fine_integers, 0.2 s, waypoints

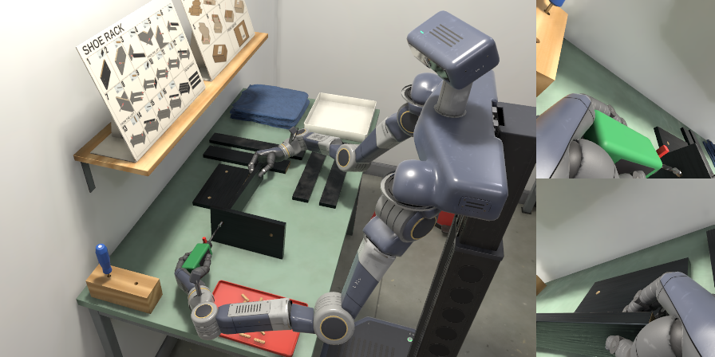R 590 -272 47, 4 93 -37, 100 -2 7, 8, tips 21 35 123, 18 58 124, 7 57 126, -12 55 121, -28 56 110. L 591 206 102, 1 -99 -11, -98 -3 18, 35, tips 15 -23 124, 19 -73 125, 4 -73 125, -13 -67 122, -28 -69 109. Base. Camera 131 1002 1093, 24 -75 -62, -95 -31 0
58950,-27213,4692,-14797,-15252,-10725,831,2096,3453,12319,1828,5846,12388,715,5722,12568,-1217,5544,12145,-2797,5570,10955,59150,20553,10158,13819,-11403,10331,3499,1543,-2307,12393,1949,-7326,12496,367,-7288,12463,-1260,-6738,12189,-2803,-6885,10929,0,0,0

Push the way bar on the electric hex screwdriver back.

58838,-26760,3620,-14892,-15072,-10458,0,2268,7999,9427,2014,3655,11358,518,4063,11749,-1164,4811,11835,-2785,5598,10953,59090,19742,9981,13747,-11579,10278,1953,1466,-6895,10208,2006,-4151,11311,476,-5556,11834,-1256,-6725,12186,-2794,-6872,10927,3,-11,0
